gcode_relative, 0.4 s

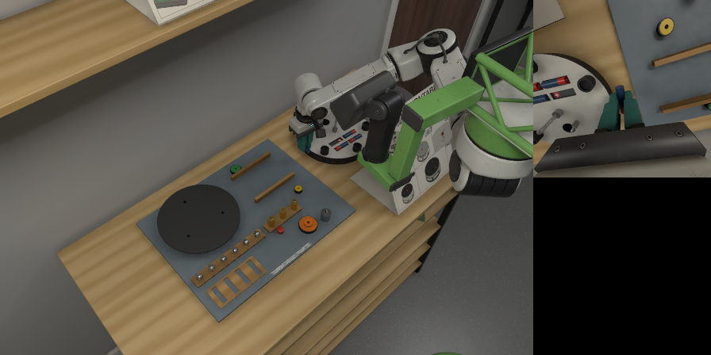R 841 56 75, 0 0 -100, -5 100 0, 13. Base. Camera 53 665 1120, 55 -32 -77, -52 -85 -1

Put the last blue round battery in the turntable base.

G91 G1 X-2.4 Y-28.1 Z6.5 A0.1 B-0.1 C-17.1 S0.0
